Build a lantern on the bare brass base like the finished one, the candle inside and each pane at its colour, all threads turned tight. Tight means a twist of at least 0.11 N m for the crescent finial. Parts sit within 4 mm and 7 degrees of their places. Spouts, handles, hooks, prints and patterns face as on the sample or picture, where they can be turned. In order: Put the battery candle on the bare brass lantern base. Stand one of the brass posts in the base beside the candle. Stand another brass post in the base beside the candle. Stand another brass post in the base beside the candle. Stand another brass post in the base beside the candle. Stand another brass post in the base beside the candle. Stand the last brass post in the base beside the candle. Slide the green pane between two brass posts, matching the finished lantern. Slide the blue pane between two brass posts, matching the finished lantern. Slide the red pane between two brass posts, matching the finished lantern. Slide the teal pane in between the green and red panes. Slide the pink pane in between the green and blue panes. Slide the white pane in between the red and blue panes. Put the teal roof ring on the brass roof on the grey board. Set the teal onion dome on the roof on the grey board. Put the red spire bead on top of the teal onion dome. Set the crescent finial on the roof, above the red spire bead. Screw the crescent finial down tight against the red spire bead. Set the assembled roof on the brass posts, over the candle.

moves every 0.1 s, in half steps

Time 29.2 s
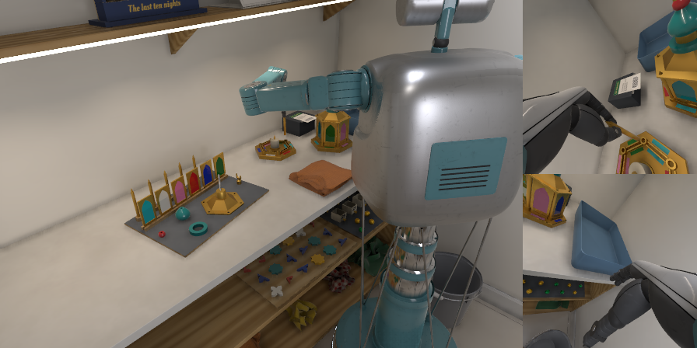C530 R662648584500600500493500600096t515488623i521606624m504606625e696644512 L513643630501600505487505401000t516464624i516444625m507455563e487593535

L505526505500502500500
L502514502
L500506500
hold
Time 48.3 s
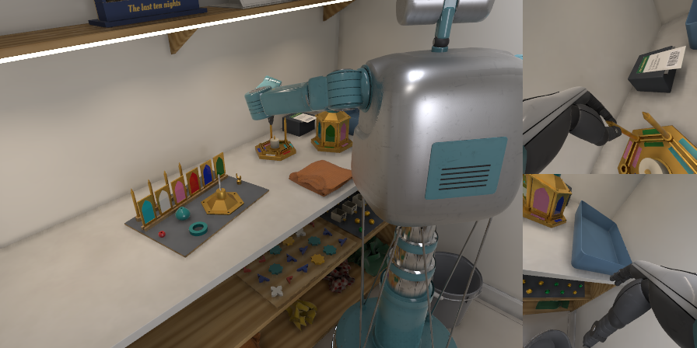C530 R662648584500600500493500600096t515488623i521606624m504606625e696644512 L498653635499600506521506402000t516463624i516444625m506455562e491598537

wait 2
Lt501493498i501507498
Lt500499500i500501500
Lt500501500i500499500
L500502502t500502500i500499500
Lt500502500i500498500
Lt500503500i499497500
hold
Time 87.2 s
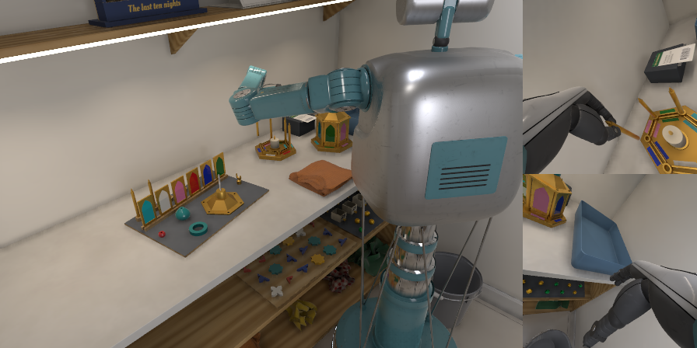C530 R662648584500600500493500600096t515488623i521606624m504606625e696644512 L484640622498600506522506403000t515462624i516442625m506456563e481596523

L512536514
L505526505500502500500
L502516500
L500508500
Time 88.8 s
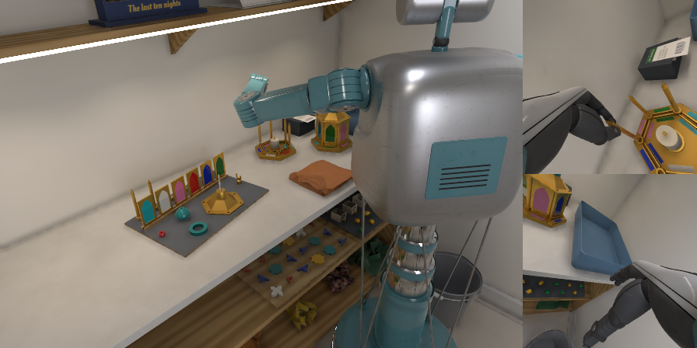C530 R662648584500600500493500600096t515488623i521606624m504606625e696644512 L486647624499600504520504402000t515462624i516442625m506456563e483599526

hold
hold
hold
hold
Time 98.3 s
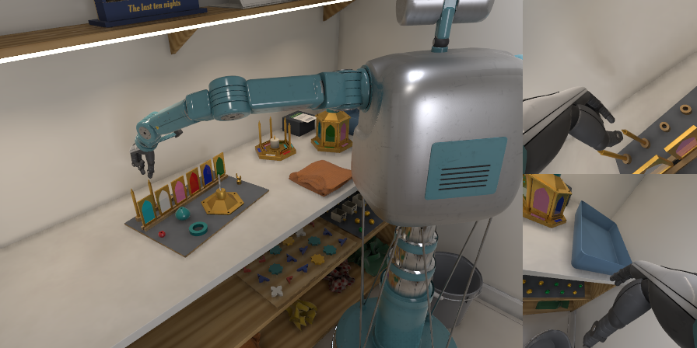C530 R662648584500600500493500600096t515488623i521606624m504606625e696644512 L394644516496600503579505439010t515471624i515436626m506456574e473571467

L502512502
L502526502500502500500
L500540502
L500548502
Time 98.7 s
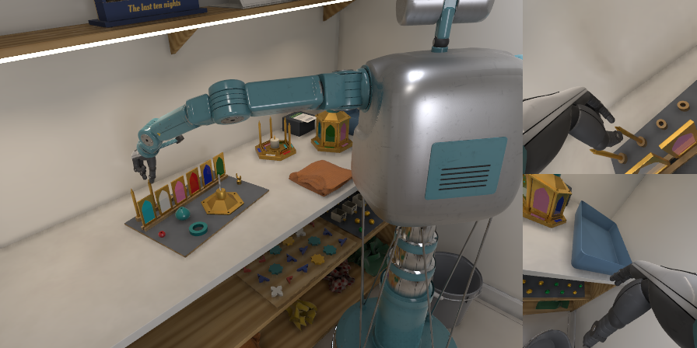C530 R662648584500600500493500600096t515488623i521606624m504606625e696644512 L394651516496600504578505438010t515471624i515436626m506456574e472573468

L500542500
L500528500
L500514498
hold
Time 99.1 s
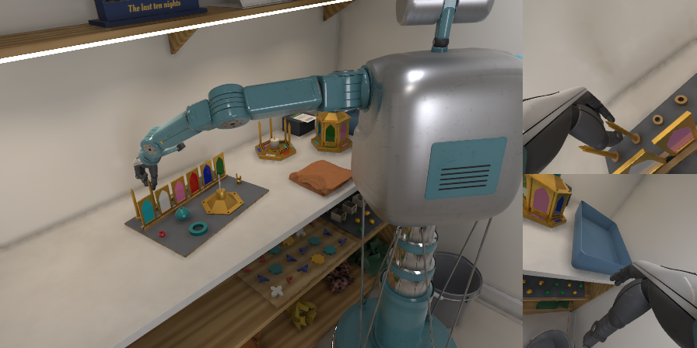C530 R662648584500600500493500600096t515488623i521606624m504606625e696644512 L394656516496600504578505438010t515471624i515436626m506456574e472577470

hold
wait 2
Lt500495500i500505500
hold
Li501506500
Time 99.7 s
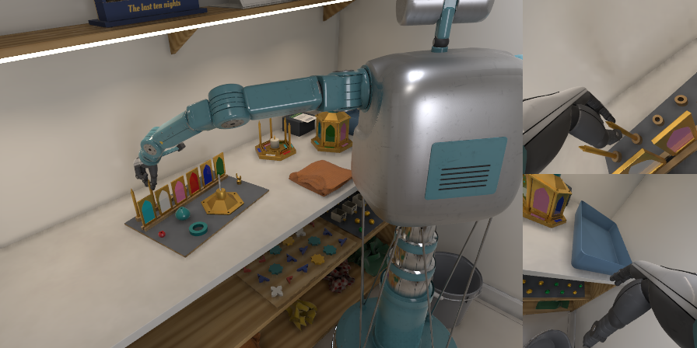C530 R662648584500600500493500600096t515488623i521606624m504606625e696644512 L394656516496600503578505438004t515467624i515439626m506456574e472577470

Lt500496500i501506500
Lt500496500i501506500
Li501506500
Lt500498499i500504498
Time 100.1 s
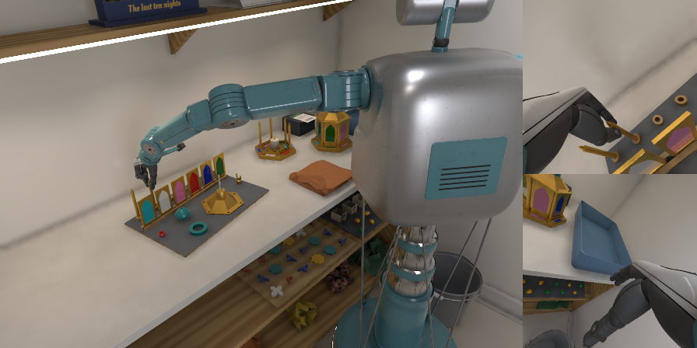C530 R662648584500600500493500600096t515488623i521606624m504606625e696644512 L394656516496600503578505438000t515465625i516443627m506456574e472577470

Lt501494498i501507497m500500498
Lt501490496i501510495m500500497
hold
L500500502t501489497i502510497m500500497
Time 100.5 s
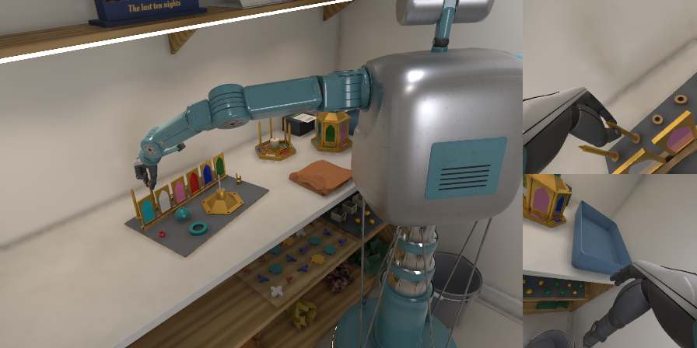C530 R662648584500600500493500600096t515488623i521606624m504606625e696644512 L394656516496600503578505438000t515465624i516445625m506456572e472577470

Lt501490497m500500497
Lm500500497
Lm500500497
hold
L500498500m500500497
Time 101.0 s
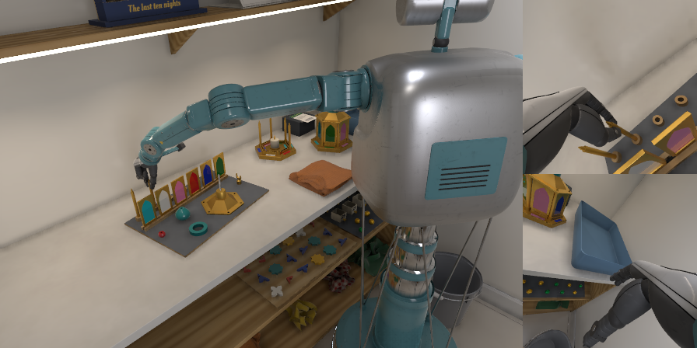C530 R662648584500600500493500600096t515488623i521606624m504606625e696644512 L394656516496600503578505438000t515464624i517444626m506456568e472577471

L500496500
L500490500m500500497
L500482500
L504470501500502500500
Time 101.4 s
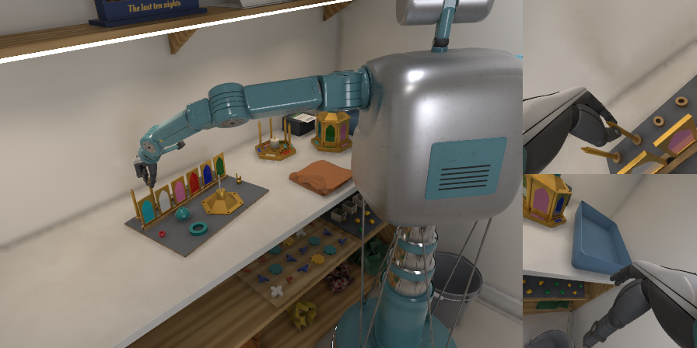C530 R662648584500600500493500600096t515488623i521606624m504606625e696644512 L394654516496600503578505438000t515464624i517444626m506456565e472576470

L508458503500504500500m500499498
L517448512500508500500
L529438524500512500500
L544436534500514500500
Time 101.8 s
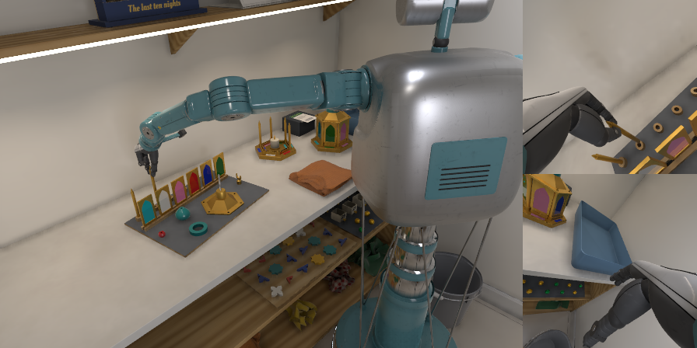C530 R662648584500600500493500600096t515488623i521606624m504606625e696644512 L397645518496600503575505434000t515464624i517444626m506455563e473569465

L557438544500518500500
L568446553500522498500
L575454560500522498500
L580462563500522498500
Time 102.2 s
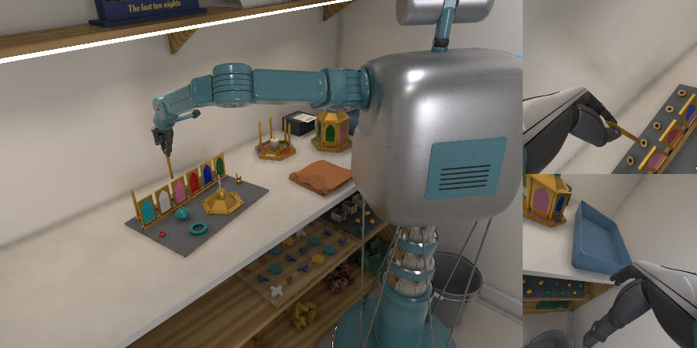C530 R662648584500600500493500600096t515488623i521606624m504606625e696644512 L412631530497600504564505423000t515464624i517444626m506455563e476561461

L582468563500522500500
L584472566500520500500
L584476568500520498500
L586482568500522498500
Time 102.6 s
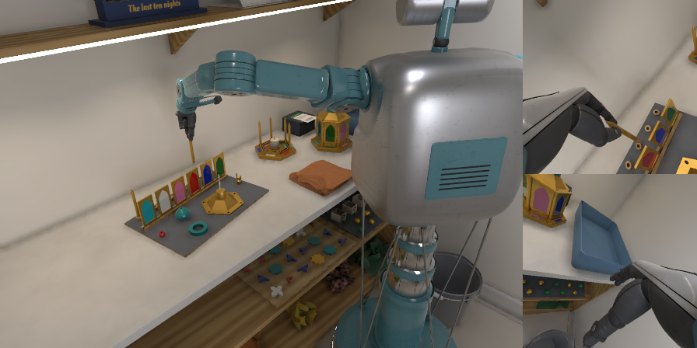C530 R662648584500600500493500600096t515488623i521606624m504606625e696644512 L430625544497600504551505414000t515464624i517444626m506455563e477555462

L586486568502522498500
L586486568502522498500
L586488568500522498500
L586492568500522500500
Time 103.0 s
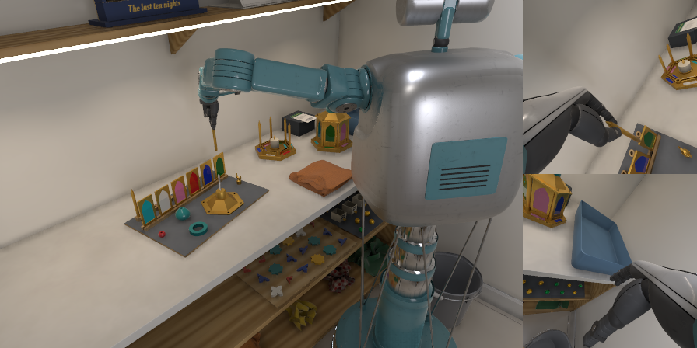C530 R662648584500600500493500600096t515488623i521606624m504606625e696644512 L449622559498600504536505407000t515464624i517444626m506455563e476555467

L588496568500522500500
L588498568500522498500
L586498568500522498500
L586502568500522500500
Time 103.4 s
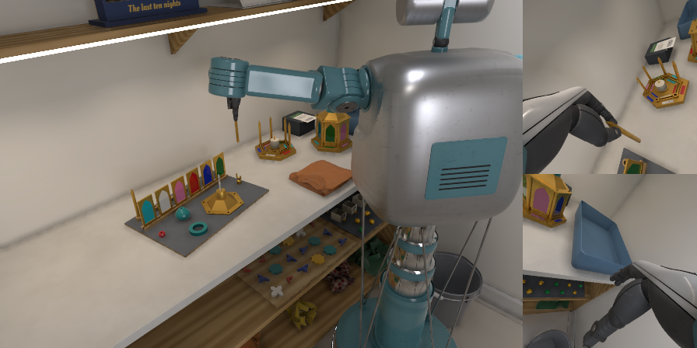C530 R662648584500600500493500600096t515488623i521606624m504606625e696644512 L468621574499600504521504402000t515464624i517444626m506455563e472561476

L586506568502520500500
L586510568502520498500
L586514568500522498500
L582522565500522500500
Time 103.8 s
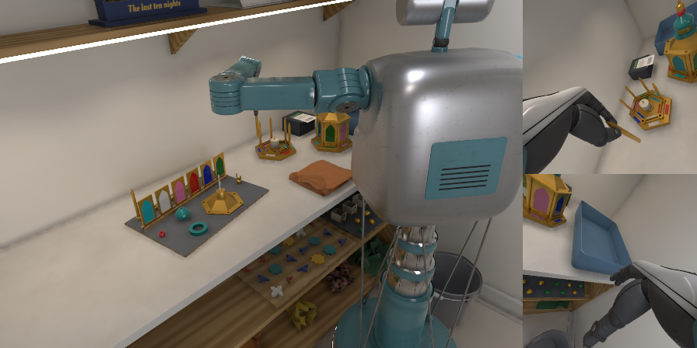C530 R662648584500600500493500600096t515488623i521606624m504606625e696644512 L486623588501600504505504400000t515464624i517444626m506455563e469577492

L578532563502522500500
L570542554502520500500
L555556544500518500500e519548553
L540560532500514500500
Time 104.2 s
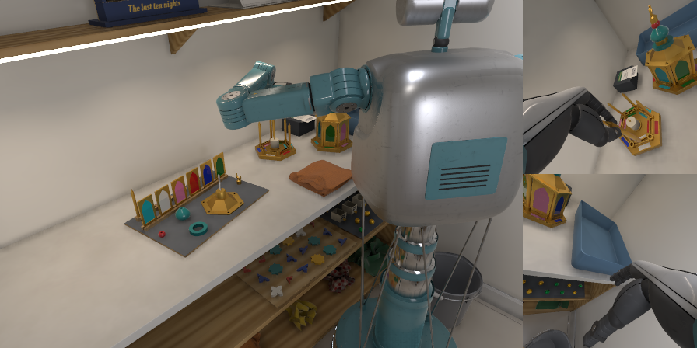C530 R662648584500600500493500600096t515488623i521606624m504606625e696644512 L501633600501600504490504401000t515464624i517444626m506455563e473592506

L526562520502508500500
L513556510502504500500
L506544503
L500530500
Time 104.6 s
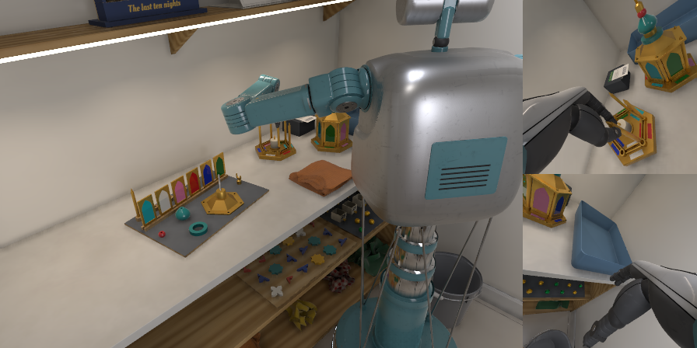C530 R662648584500600500493500600096t515488623i521606624m504606625e696644512 L505644603501600505486505401000t515464624i517444626m506455563e475597509

L500518500t502490497
L500508500
hold
hold
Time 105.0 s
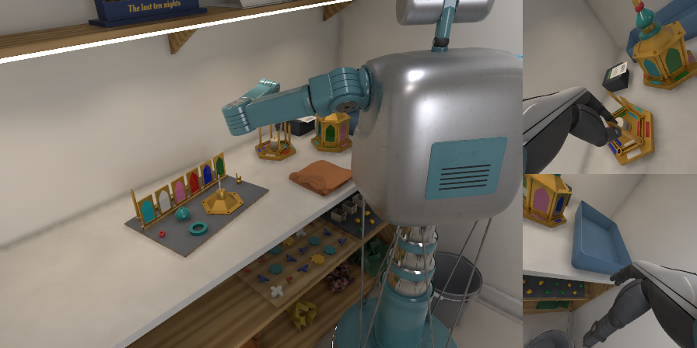C530 R662648584500600500493500600096t515488623i521606624m504606625e696644512 L505647603501600505486505401000t516464624i517444626m506455563e475598509

hold
hold
hold
L500500500
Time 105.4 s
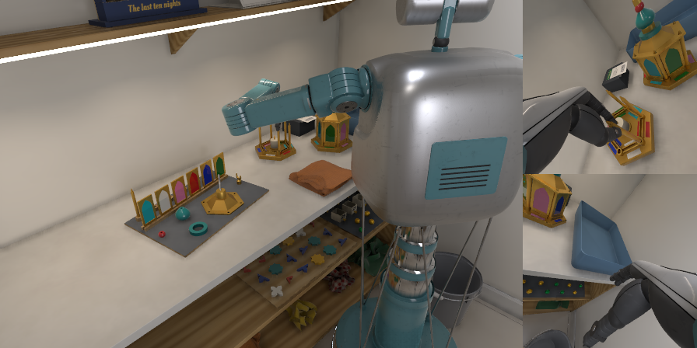C530 R662648584500600500493500600096t515488623i521606624m504606625e696644512 L505647603501600505486505401000t516464624i517444626m506455563e475598509

L500502502498500500500
hold
L500502502
L500502502
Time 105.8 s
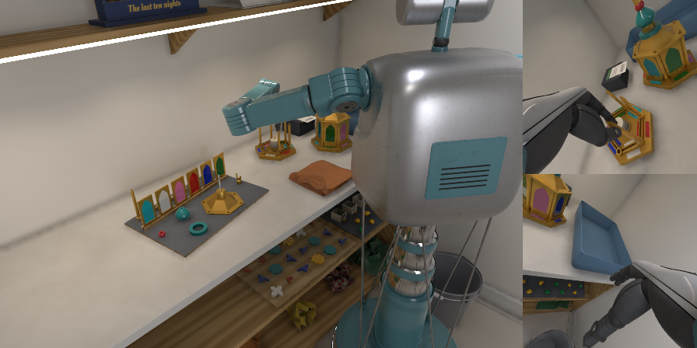C530 R662648584500600500493500600096t515488623i521606624m504606625e696644512 L505647603501600504486504401000t516464624i517444626m506455563e476599509

L500502502
hold
hold
hold
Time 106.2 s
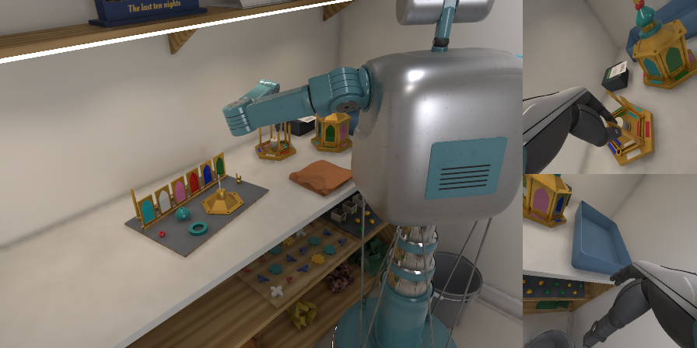C530 R662648584500600500493500600096t515488623i521606624m504606625e696644512 L505648604501600504486504401000t516464624i517444626m506455563e476599510

hold
hold
hold
hold
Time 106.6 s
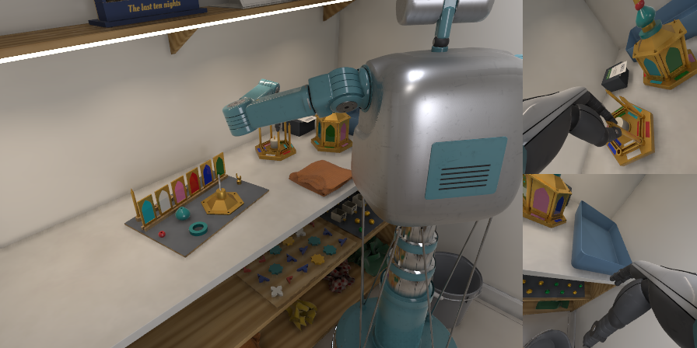C530 R662648584500600500493500600096t515488623i521606624m504606625e696644512 L505648604501600504486504401000t516464624i517444626m506455563e476599510

L498500500502500500500
hold
L500500500502500498500
L500500500
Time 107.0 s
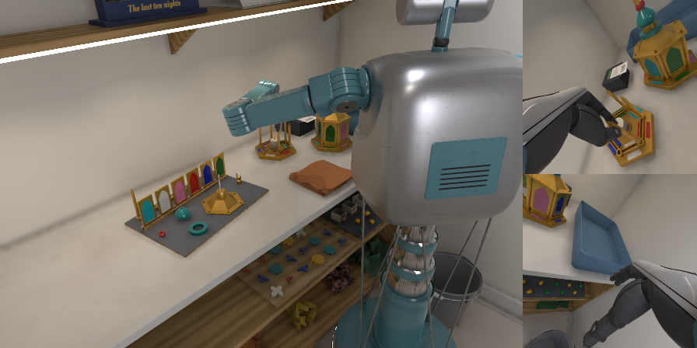C530 R662648584500600500493500600096t515488623i521606624m504606625e696644512 L505648604502600506486506401000t516464624i517444626m506455563e475599509

L498500500502500500500
L498500500502500500500
hold
hold
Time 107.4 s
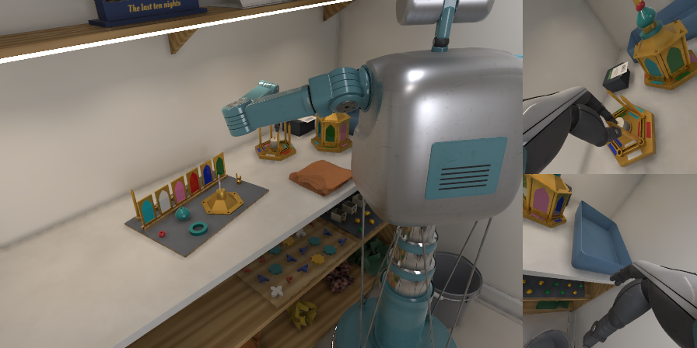C530 R662648584500600500493500600096t515488623i521606624m504606625e696644512 L505648604502600507486507401000t516464624i517444626m506455563e475599509

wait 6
L500500500
L500502500
L500504500
hold
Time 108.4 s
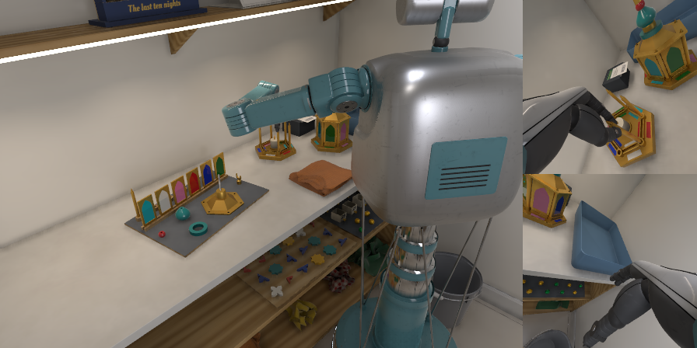C530 R662648584500600500493500600096t515488623i521606624m504606625e696644512 L505648604502600507486507401000t516464624i517444626m506455563e475599509

L500502500
L500504500
L500504498
L500504498
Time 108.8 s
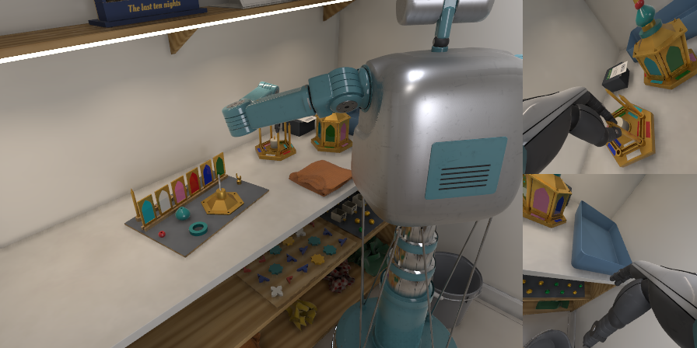C530 R662648584500600500493500600096t515488623i521606624m504606625e696644512 L505649604502600507486507401000t516464624i517444626m506455563e475599509

L500506500
L500506500
L500506500
hold
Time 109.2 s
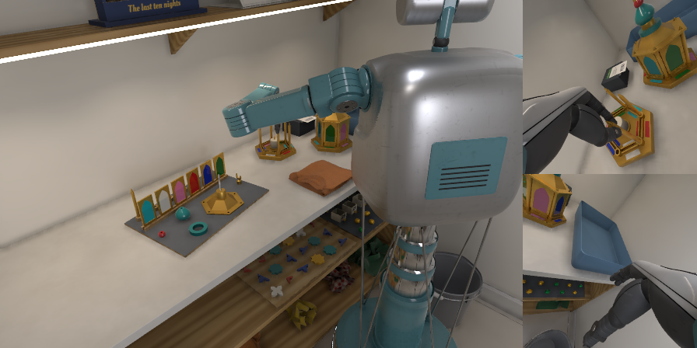C530 R662648584500600500493500600096t515488623i521606624m504606625e696644512 L505650604502600507486507401000t516464624i517444626m506455563e475599509

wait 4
Lt502488496i502513495
L500504500t502487496i502514494
L500508500t502486496i502515494
L500512498
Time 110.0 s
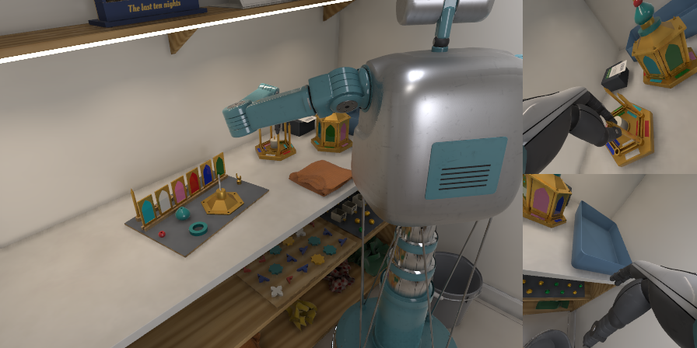C530 R662648584500600500493500600096t515488623i521606624m504606625e696644512 L505651604502600507486507401000t516464624i517445625m506455563e476600509

L500514498
L500518500
L500520500
L500520498
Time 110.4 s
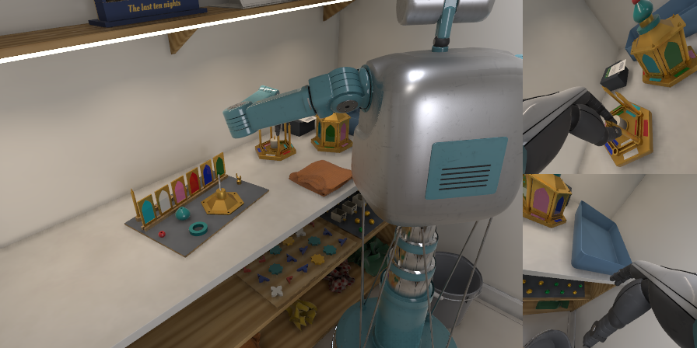C530 R662648584500600500493500600096t515488623i521606624m504606625e696644512 L505652604502600507486507401000t516464624i517445625m506455563e476600508

hold
hold
L500504500
L500498500
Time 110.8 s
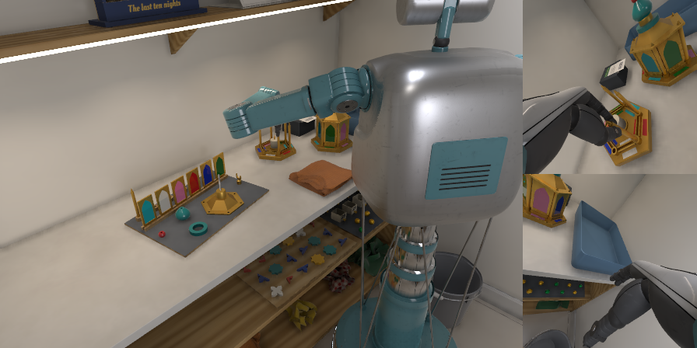C530 R662648584500600500493500600096t515488623i521606624m504606625e696644512 L505653604502600507486507401000t516464624i517445625m506455563e476601508

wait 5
Lt500493498i501507498
Lt500499500i500501500
Lt500501500i500499500
Lt500502500i500499500
Lt500502500i500498500
Lt501503500i500497500
